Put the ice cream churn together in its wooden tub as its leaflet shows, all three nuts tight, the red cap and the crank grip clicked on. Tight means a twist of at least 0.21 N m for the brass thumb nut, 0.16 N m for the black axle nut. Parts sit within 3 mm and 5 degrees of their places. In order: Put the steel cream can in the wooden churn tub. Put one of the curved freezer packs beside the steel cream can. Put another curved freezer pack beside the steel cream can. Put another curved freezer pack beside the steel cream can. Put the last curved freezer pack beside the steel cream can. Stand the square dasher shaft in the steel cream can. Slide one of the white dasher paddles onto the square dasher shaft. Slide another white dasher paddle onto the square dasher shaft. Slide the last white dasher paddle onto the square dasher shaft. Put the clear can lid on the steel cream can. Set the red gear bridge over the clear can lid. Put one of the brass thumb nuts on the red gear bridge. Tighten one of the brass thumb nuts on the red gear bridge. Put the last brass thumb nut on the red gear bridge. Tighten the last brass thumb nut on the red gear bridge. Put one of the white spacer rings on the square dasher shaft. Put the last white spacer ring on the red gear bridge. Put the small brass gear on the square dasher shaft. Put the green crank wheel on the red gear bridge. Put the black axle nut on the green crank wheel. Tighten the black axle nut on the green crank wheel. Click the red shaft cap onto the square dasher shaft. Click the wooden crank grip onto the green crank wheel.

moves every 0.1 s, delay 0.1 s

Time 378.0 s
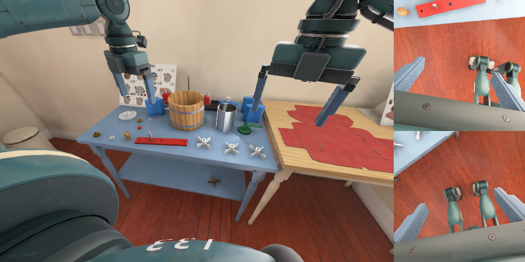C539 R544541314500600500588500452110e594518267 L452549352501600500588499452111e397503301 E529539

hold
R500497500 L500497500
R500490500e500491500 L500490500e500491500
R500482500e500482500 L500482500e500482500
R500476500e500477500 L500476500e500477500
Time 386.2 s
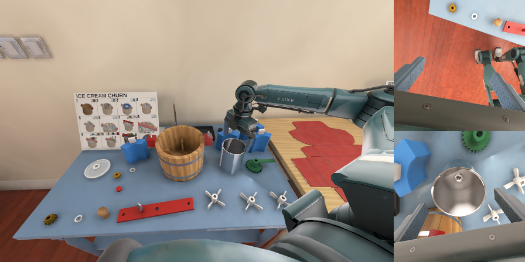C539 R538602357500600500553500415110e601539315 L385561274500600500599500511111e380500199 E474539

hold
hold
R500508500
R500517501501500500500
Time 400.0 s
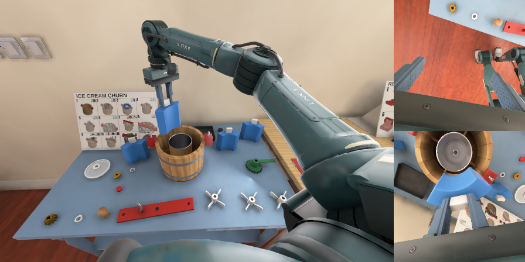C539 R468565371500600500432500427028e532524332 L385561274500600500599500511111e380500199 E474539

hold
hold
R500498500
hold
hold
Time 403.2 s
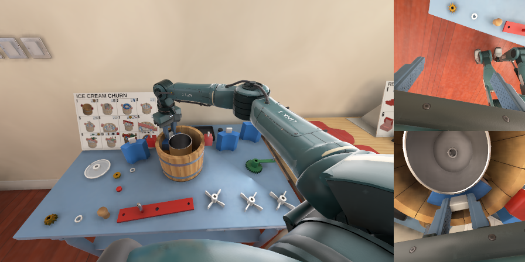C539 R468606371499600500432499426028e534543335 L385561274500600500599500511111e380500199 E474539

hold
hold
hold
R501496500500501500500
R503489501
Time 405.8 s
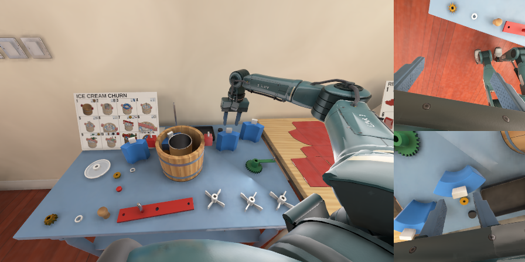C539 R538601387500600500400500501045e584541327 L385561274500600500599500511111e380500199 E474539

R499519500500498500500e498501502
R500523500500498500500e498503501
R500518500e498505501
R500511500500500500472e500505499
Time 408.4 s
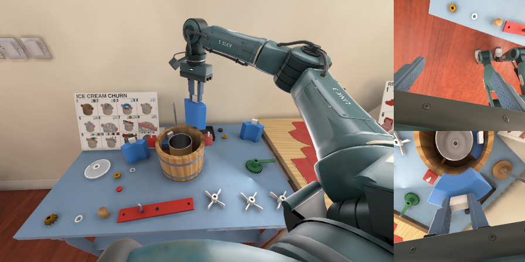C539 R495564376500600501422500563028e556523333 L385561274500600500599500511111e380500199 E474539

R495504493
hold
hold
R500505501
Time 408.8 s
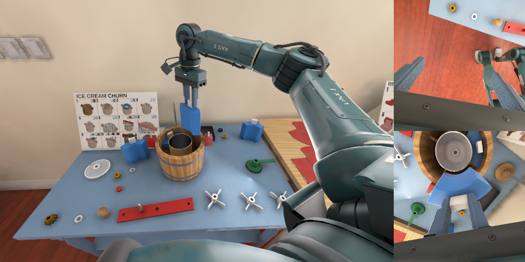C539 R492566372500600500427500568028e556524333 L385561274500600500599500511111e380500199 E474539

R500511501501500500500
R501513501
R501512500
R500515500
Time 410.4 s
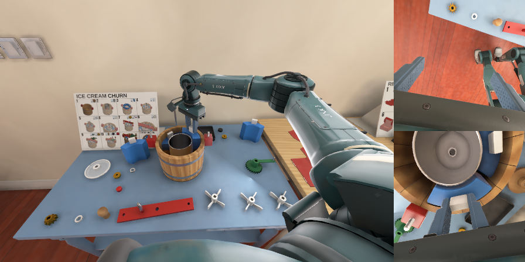C539 R492601373500600500426500568028e558539335 L385561274500600500599500511111e380500199 E474539

R500510501
R500503500
hold
hold
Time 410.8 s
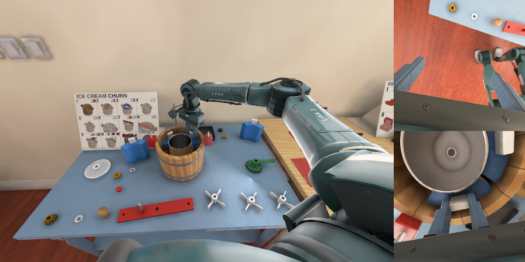C539 R492606373500600500426500567028e557542335 L385561274500600500599500511111e379500199 E474539

R500499500500500500500
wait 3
R500500500500500500514
R500500500500500500512
hold
hold
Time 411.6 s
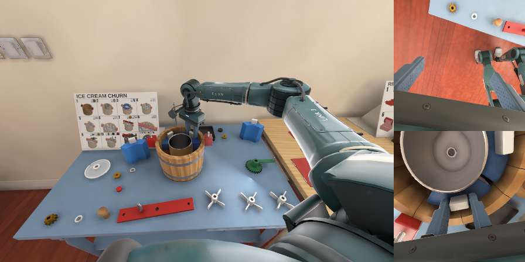C539 R492606373500600500426499567037e558541335 L385561274500600500599500511111e380500199 E474539

R500498500
R500493500
R501483500
R503469500
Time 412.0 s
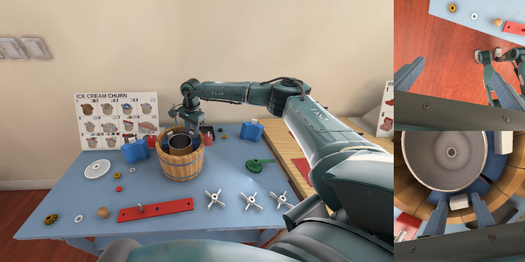C539 R492605373500600500426500567040e558541335 L385561274500600500599500511111e380500199 E474539

R508460501
R518463501
R530475501500499499500
R542490503500498500500
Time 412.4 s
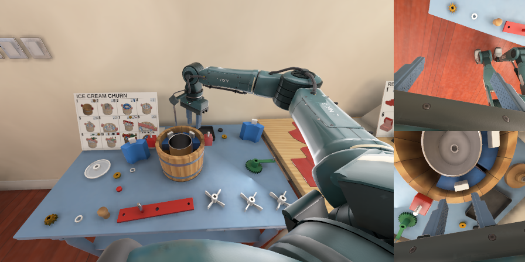C539 R496591373500600501426499567040e562535335 L385561274500600500599500511111e380500199 E474539

R551502504500498500500
R557511504500498500500
R559516504500498500503
R559519504499498500500
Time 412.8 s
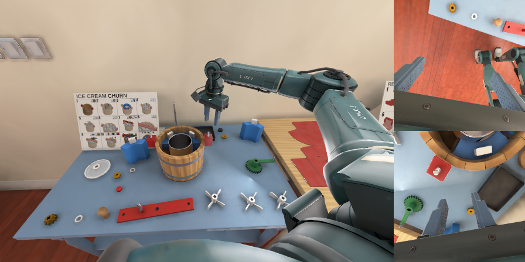C539 R517590375500600501424499565040e578536330 L385561274500600500599500511111e379500199 E474539

R559521503499498500500
R558520504500498500500
R554519504500498500500
R546516503500498500500e521502484
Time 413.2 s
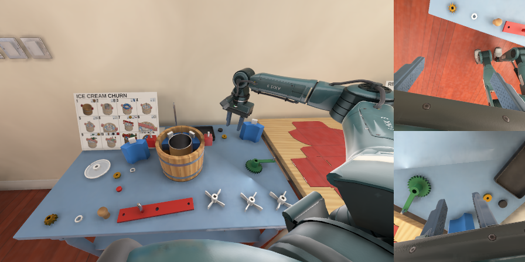C539 R542598376500600500422499563043e594540321 L385561274500600500599500511111e379500199 E474539

R535512502
R523507502
R513505501
R506502500
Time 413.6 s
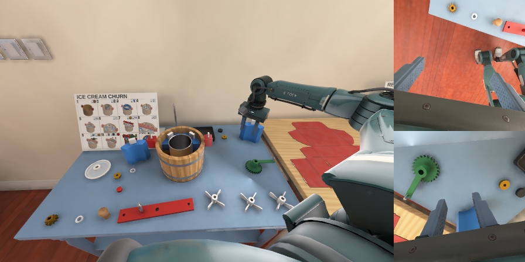C539 R558604377499600500421499561043e601541315 L385562274500600500599500511111e379500199 E474539

hold
R500500500
hold
B501501503
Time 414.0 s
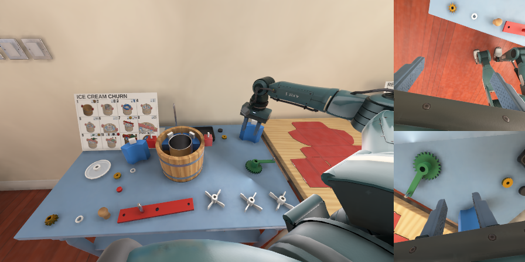C539 R559605377500600500421500561043e601541315 L385562274500600500599500511111e379500199 E474539

B504505515
B508512533
B511518549
B513521556
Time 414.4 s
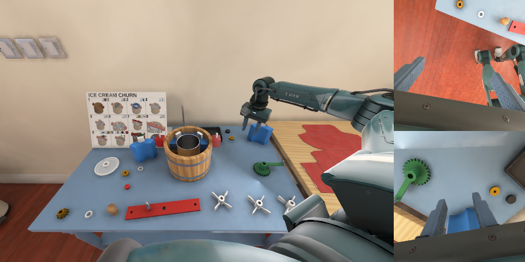C539 R559605377499600500421499562043e604541312 L385561274500600500599500511111e380500201 E474539

B513520554
B510515543
B506508525
hold
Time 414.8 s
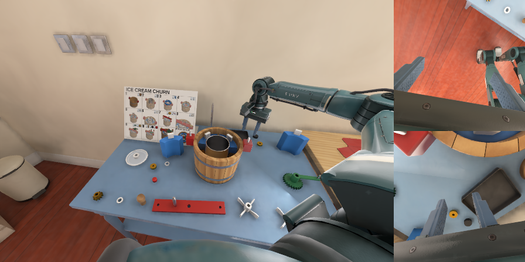C539 R559605377500600500421500561043e603541314 L385562274500600500599500511111e380500200 E474539

hold
hold
hold
hold
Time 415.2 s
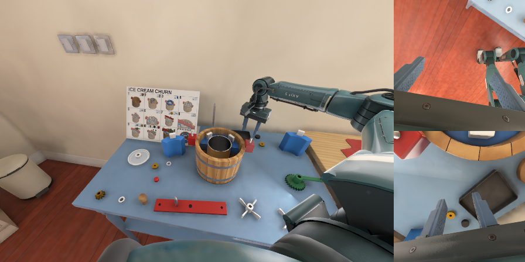C539 R559605377500600500421500562043e601541315 L385562274500600500599500511111e379500199 E474539

hold
hold
R509499501500500500505
R521498501500499500500
R538497502
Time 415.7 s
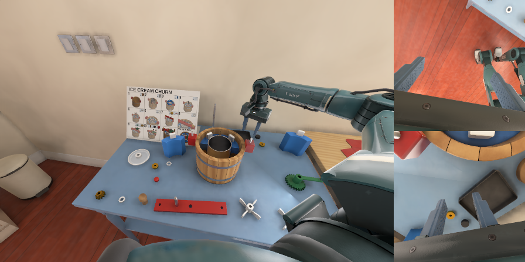C539 R560605378500600500421500561048e602541314 L385562274500600500599500511111e379500199 E474539

R551497504500498500497
R558496505500497500500
R560496504
R561496504500498500500
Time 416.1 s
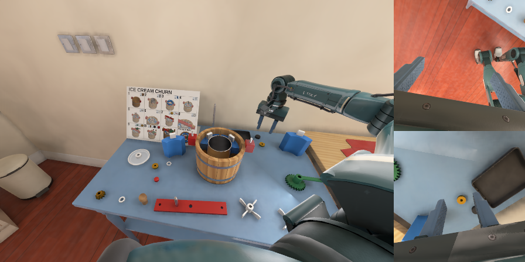C539 R580603379500600500419500559045e607541309 L385562274500600500599500511111e379500199 E474539

R561496505500498500500
R560497505501497500500
R557499504
R550500504500498499500
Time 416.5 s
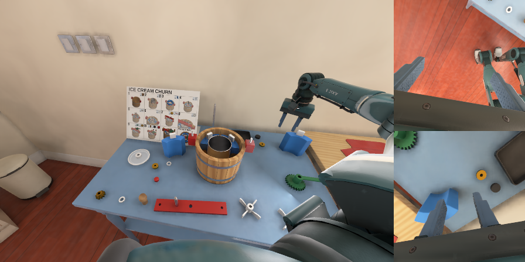C539 R606602381499600500417499556045e609542306 L385562274500600500599500511111e379500199 E474539

R539501504
R526502503
R516502502501499499500
R507501501
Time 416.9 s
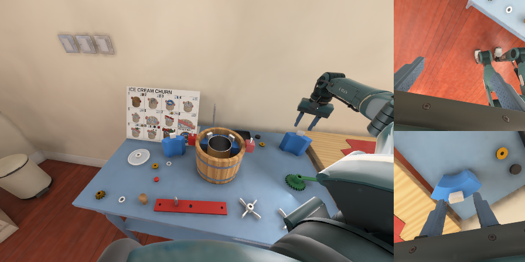C539 R624602382499600499416500555045e606542309 L385562274500600500599500511111e379500199 E474539

hold
hold
R500506501500500500500
R500513501
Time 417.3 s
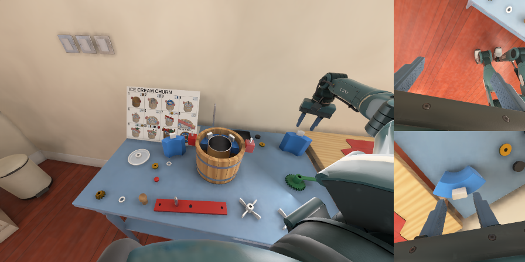C539 R626602382500600500416500554045e606542310 L385562274500600500599500511111e379500199 E474539

R500520501500499500500
R500522500
R500517500
R500509500500500500472
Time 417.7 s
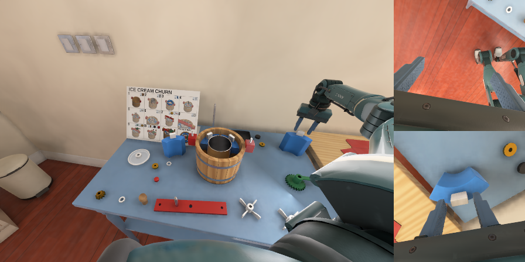C539 R626610383500600500415500553045e605544311 L385562274500600500599500511111e379500199 E474539

R500503501
R500501500
hold
hold
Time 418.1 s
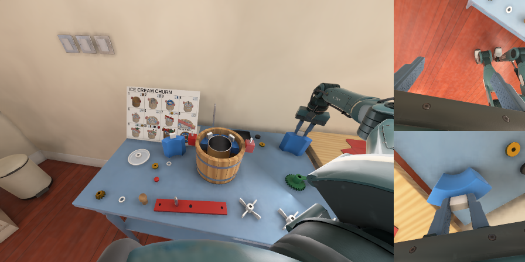C539 R626612383500600500415500553028e604545311 L385562274500600500599500511111e379500199 E474539

hold
R500499500
R499493500500499501500
R496484499500497501500
R489470496500492500500
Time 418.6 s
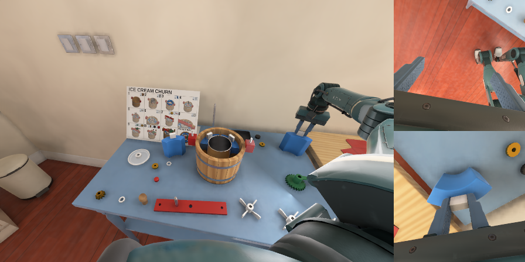C539 R625611382500600500415500553028e604545311 L385562274500600500599500511111e379500199 E474539

R480458493500486500500
R469454490501478500500
R460457488501471501500
R453460486500465501500
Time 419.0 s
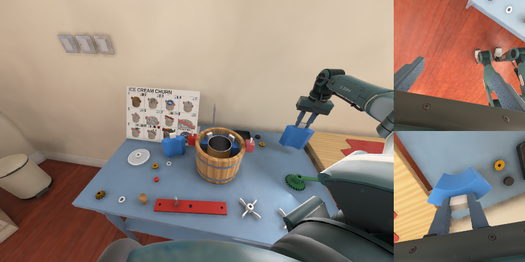C539 R617596380501600500406501535028e610541305 L385562274500600500599500511111e379500199 E474539

R450461486500463500500
R449462485500462500500
R449462485500462501500
R448462485499462501500e494492508
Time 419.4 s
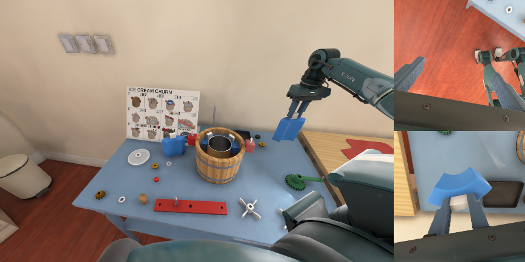C539 R597580374501600500401501483028e612539301 L385562274500600500599500511111e379500199 E474539

R447462485499462500500e491490511 Le500497500
R447464485500462500500e488489514
R447466485500462501500
R446470484500463501500
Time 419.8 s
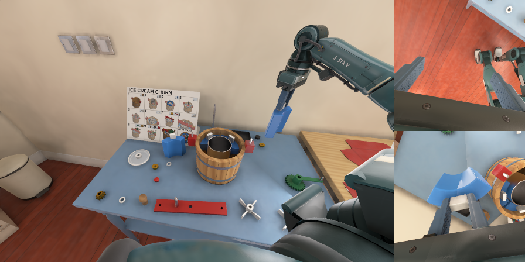C539 R575565368501600500425501434028e609536306 L385562274500600500599500511111e379500199 E474539

R443477484500464500500
R441485484500465500500
R440493483499465500500
R440502482499465500500e475491520
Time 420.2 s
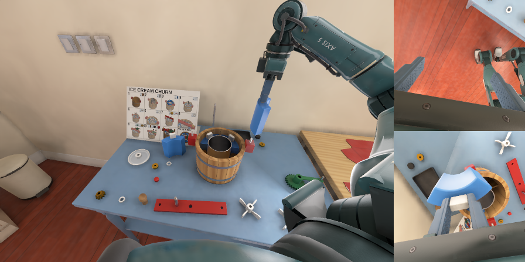C539 R552554361501600500469500405028e601532314 L385562274500600500599500511111e380500199 E474539

R440508483500465500500e475489518
R442515484500465501500e474490517
R446520484500466501500e472494517
R454521486500471500500
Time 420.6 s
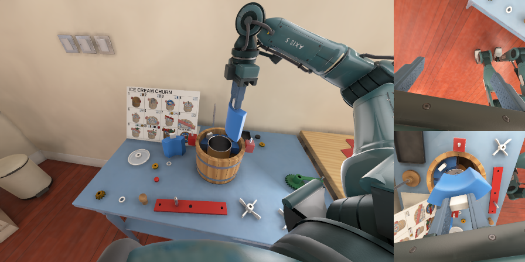C539 R526558354501600500521500402028e590528322 L385562274500600500599500511111e380500199 E474539

R463519490500477500500
R474513493500484500500
R484508496500490500500
R493503498500495500500
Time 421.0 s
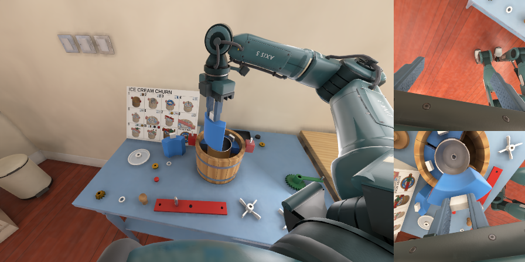C539 R510566348501600500554500416028e581528327 L385562274500600500599500511111e380500199 E474539

hold
hold
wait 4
R501499500
hold
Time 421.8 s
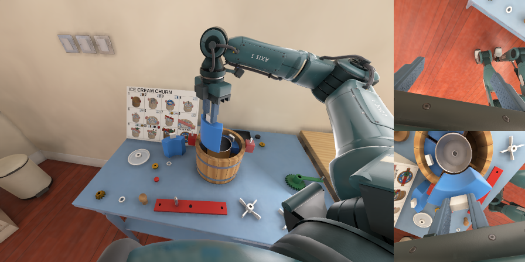C539 R509567348501600500557499418028e579528328 L385562274500600500599500511111e380500199 E474539

hold
hold
R499499499
R498501499
R498503498
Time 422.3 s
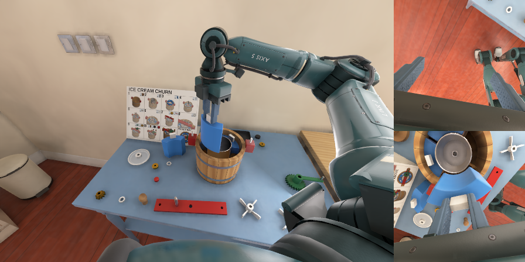C539 R509567348501600500557499418028e579528328 L385562274500600500599500511111e379500199 E474539

R498504498
R498505498
R499506499
R500508500
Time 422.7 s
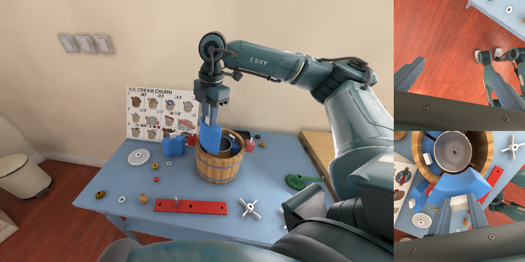C539 R508570347501600500557500418028e579529328 L385562274500600500599500511111e380500199 E474539

R500510500
R500514500
R500518500
R500525500
